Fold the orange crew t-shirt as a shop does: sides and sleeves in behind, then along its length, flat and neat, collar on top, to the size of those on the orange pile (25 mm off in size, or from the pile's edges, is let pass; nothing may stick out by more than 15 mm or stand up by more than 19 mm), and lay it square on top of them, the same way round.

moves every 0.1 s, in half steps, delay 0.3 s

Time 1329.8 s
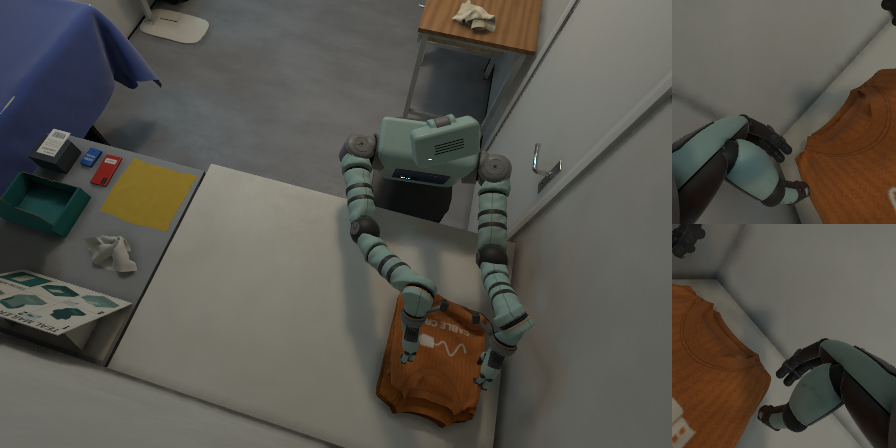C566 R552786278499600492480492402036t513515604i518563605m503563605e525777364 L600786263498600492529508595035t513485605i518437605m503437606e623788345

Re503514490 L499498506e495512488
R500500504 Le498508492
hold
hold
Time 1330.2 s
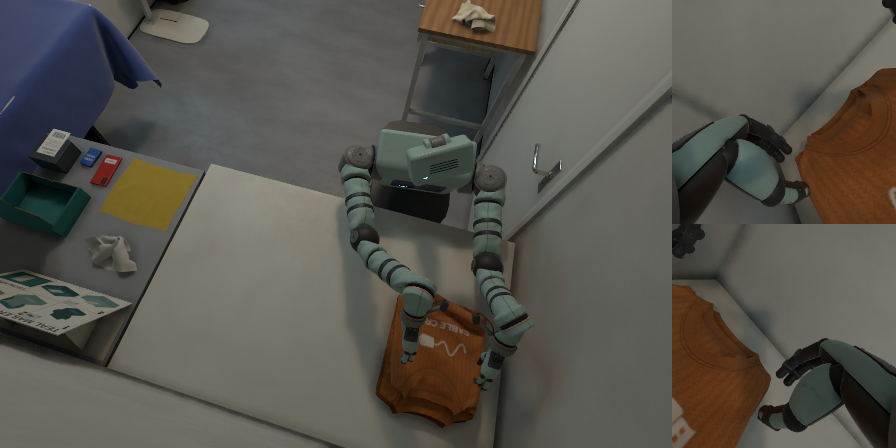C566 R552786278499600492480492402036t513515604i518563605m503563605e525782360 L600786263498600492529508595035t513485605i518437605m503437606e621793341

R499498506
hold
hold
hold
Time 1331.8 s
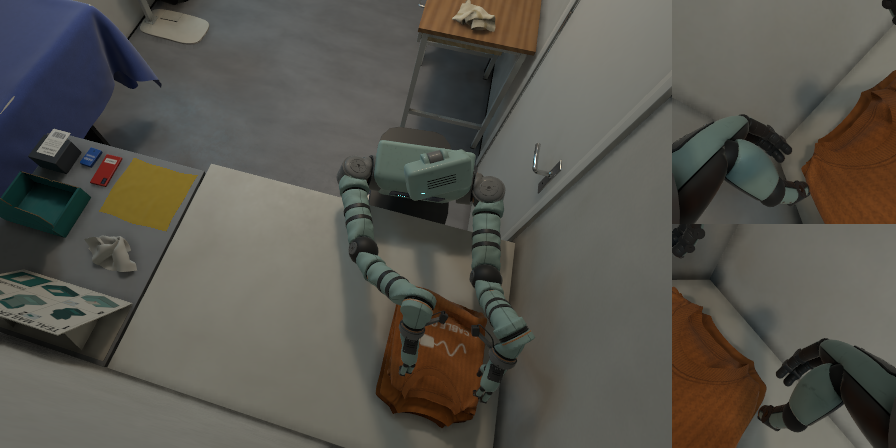C566 R551786270498600492479492402036t513515604i518563605m503563605e524784351 L599786255498600492529508595035t513485605i518437605m503437606e619794332

hold
hold
hold
hold
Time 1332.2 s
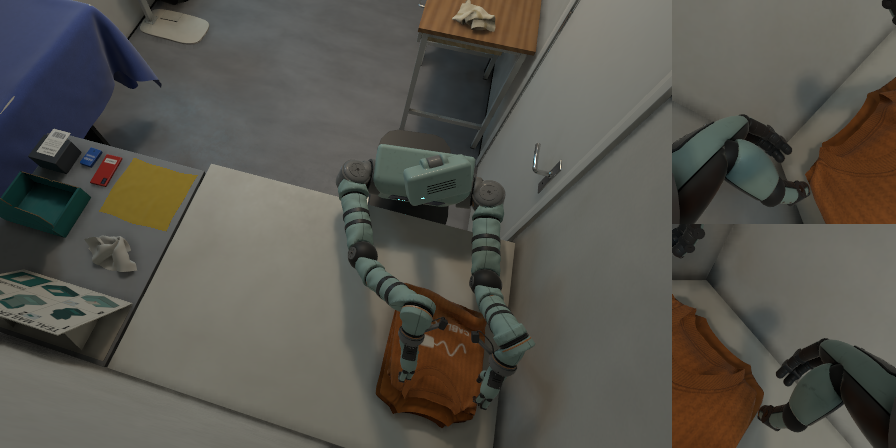C566 R550786267498600492479492402036t513515604i518563605m503563605e523784348 L598786252498600492529508595035t513485605i518437605m503437606e618794329

hold
R497508498 L499506497
R497516494500498500500 L500516493
R495520493503498499500 L501520491503500499500
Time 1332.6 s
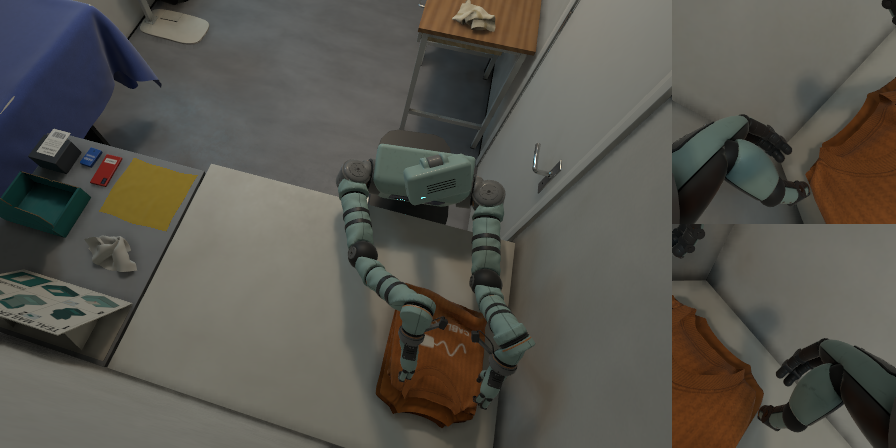C566 R550786267498600492479492402036t513515604i518563605m503563605e523784348 L598786252498600492529508595035t513485605i518437605m503437606e618794329

R496520491 L502520489
R496520491500498500500 L502520489
R495520493500498500500 L501520491502500501500
R495520493503498499500 L499520490
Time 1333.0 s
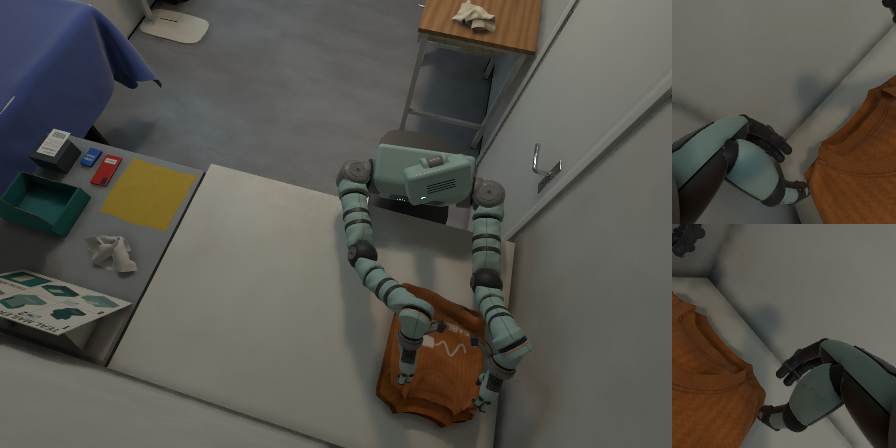C566 R550789265498600493480493402036t513515604i518563605m503563605e523784348 L598789250498600493529508595035t513485605i518437605m503437606e619794329

R495520493 L499520490501500498500
R495522493 L498520492
R494522494501500498500 L497522494
R494522494 L496522495502500501500
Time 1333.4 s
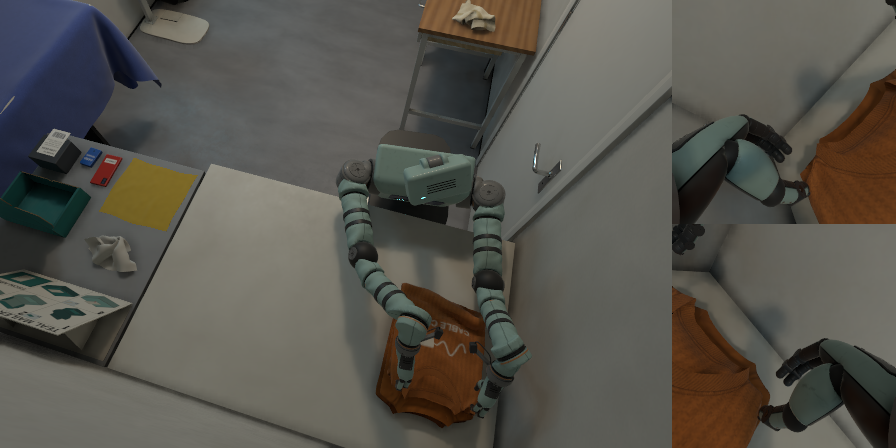C566 R549795262499600495482495402036t513515604i518563605m503563605e524785348 L599795247498600495529506595035t513485605i518437605m503437606e620794329

R496522495 L496522495503500499500
R495524497502500501500 L496522495
R495522497 L496520495
R497510501 L498512499
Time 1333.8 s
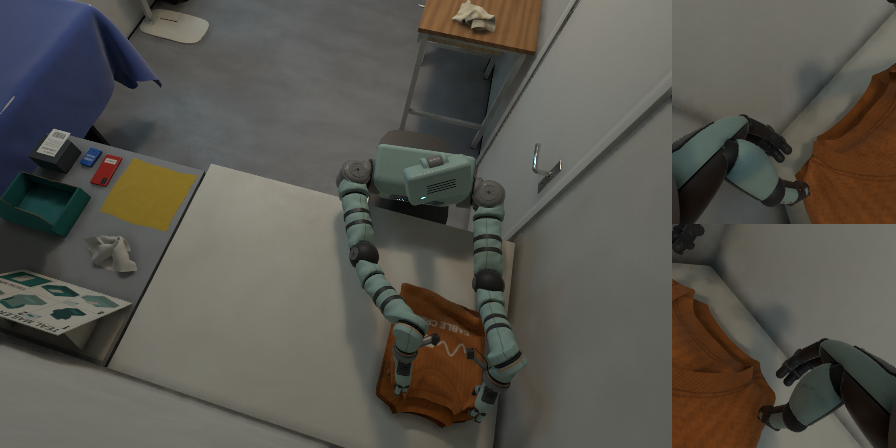C566 R548800259500600496482496402036t513515604i518563605m503563605e525785348 L598800244499600496529504596035t513485605i518437605m503437606e621795329

L500502504500500500500
R498498508 L499496506
hold
hold
